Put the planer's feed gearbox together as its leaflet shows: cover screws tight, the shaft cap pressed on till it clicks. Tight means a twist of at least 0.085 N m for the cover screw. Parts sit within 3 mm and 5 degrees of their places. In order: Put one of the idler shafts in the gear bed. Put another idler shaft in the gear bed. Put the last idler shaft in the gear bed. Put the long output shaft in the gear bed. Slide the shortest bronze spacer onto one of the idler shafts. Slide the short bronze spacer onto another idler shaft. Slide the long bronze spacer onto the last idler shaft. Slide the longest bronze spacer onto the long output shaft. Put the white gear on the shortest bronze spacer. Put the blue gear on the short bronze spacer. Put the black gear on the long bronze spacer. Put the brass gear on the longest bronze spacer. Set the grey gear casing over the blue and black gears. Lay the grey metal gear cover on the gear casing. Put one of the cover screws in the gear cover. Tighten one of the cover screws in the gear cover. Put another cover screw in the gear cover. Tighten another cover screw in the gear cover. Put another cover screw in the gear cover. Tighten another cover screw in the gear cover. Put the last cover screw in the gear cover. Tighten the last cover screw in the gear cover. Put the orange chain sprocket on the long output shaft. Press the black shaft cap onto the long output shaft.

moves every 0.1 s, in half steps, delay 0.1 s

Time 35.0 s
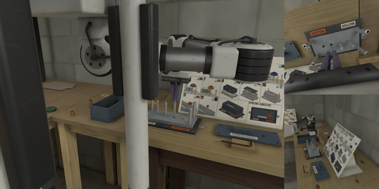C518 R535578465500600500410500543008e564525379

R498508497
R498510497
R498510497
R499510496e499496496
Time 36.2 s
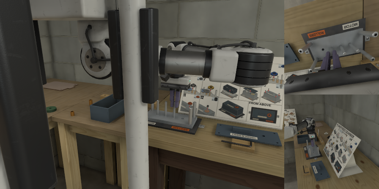C518 R535585464500600500410500543008e564527378

R500508500
hold
hold
R500502500500498500514
R500502500500498500508
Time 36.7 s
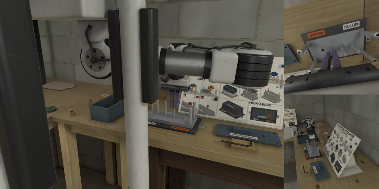C518 R535586464500600500409500542008e564528378

R500502500500500500500
hold
hold
hold
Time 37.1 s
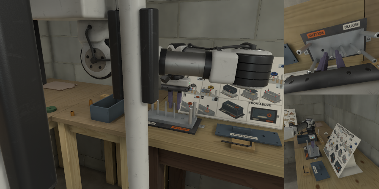C518 R535586464500600500409500542017e564528378

hold
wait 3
R500488500
R500472500500500500509
R497452502
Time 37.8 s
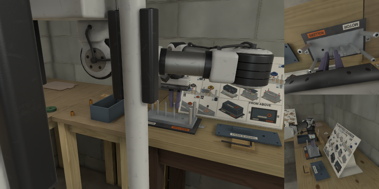C518 R535585464500600500409500542016e564528378

R493438507
R482442520
R467456536e510466555
R450474553
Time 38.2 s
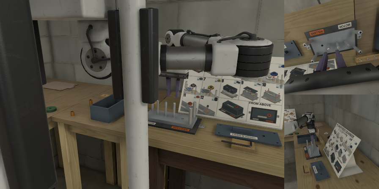C518 R532573467500600500409500542025e565522381

R435488567
R429496573
R428498574
R428496574e487484613
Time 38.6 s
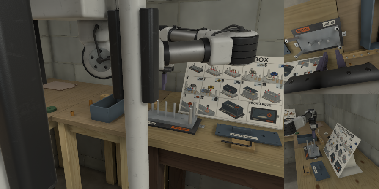C518 R518570481500600500409500542025e566518402

R429496576500500500500
R429496576
R428496574
R428496574e461488597
